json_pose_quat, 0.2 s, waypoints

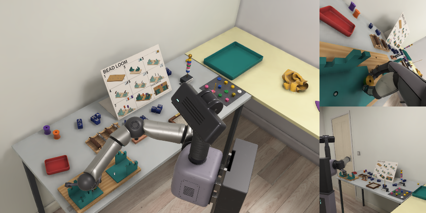R 470 66 840, 0 1 -100, 16 -99 -1, 20, tips 13 23 104, 19 55 106, 5 55 105, -8 36 47. Base. Camera -48 847 2210, 22 -70 -68, -93 -35 7
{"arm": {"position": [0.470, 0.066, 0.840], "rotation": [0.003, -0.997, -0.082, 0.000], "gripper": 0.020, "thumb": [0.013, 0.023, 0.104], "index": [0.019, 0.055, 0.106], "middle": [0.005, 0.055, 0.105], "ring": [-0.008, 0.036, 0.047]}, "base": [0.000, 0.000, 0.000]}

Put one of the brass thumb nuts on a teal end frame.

{"arm": {"position": [0.472, 0.066, 0.839], "rotation": [0.003, -0.987, -0.161, 0.000], "gripper": 0.018, "index": [0.019, 0.056, 0.106], "ring": [-0.008, 0.035, 0.047]}, "base": [0.001, 0.000, 0.001]}
